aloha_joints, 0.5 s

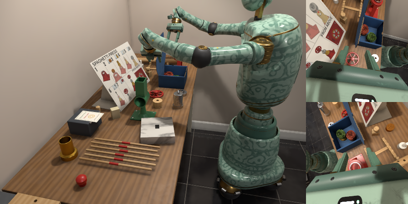R joints 89 34 -48 72 135 -115 -5, 620 -175 231, 7 61 -79, 99 -16 -4, 56. L joints 106 42 -83 66 153 -96 -32, 628 205 222, 4 -65 -76, -100 -8 1, 50. Torso joints 238. Base. Camera 245 1372 659, 28 -82 -50, -95 -31 -3
[1.844, 0.732, -1.450, 1.151, 2.670, -1.671, -0.567, 0.46, 1.548, 0.596, -0.835, 1.258, 2.356, -2.010, -0.087, 0.51, 0.238, 0.000, 0.000, 0.000]

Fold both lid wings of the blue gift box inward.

[1.847, 0.730, -1.451, 1.151, 2.667, -1.672, -0.565, 0.40, 1.638, 0.381, -0.820, 0.785, 2.415, -2.194, -0.437, 0.43, 0.238, 0.000, 0.000, 0.000]
